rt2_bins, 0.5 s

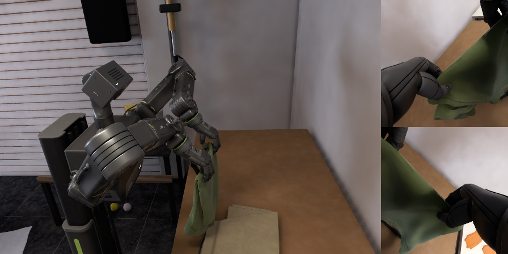R 384 -66 329, 0 0 -100, 100 0 0, 5, tips 15 35 102, 17 53 105, 3 52 104, -11 50 103, -23 49 92. L 395 87 330, 0 0 -100, -99 16 0, 1, tips 15 -37 102, 16 -52 106, 3 -50 105, -11 -45 102, -23 -45 92. Base. Camera 506 -850 888, -17 89 -43, 99 15 -8

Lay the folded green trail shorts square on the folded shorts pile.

0 127 128 128 128 128 128 255 128 128 128 128 128 128 128 128 128 128 128 128 128 128 128 127 128 128 128 128 128 255 128 128 128 128 128 128 128 128 128 128 128 128 128 128 128 129 128 128
